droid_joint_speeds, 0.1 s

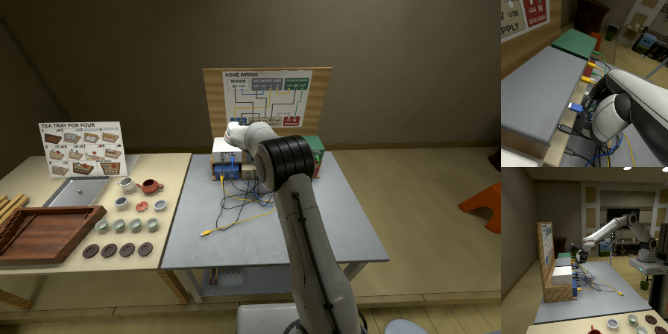R joints -16 44 75 -64 76 113, 781 62 126, 31 4 -95, -3 -100 -5, 0, tips 22 57 154, 26 78 157, 9 62 94, -14 58 83, -30 58 75. Torso joints 520. Base. Head -2 42. Camera 24 154 794, 74 -3 -67, -3 -100 0

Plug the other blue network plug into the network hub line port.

[0.01, 0.07, -0.12, 0.00, 0.03, -0.06, 1.00, 0.000, 0.000, 0.000, 0.000, 0.000, 0.000, 0.000, 0.010, -0.014, 0.000, 0.000, 0.000, -0.004, 0.003, -0.011, 0.000, 0.000, 0.000, 0.00, 0.00, 0.00]
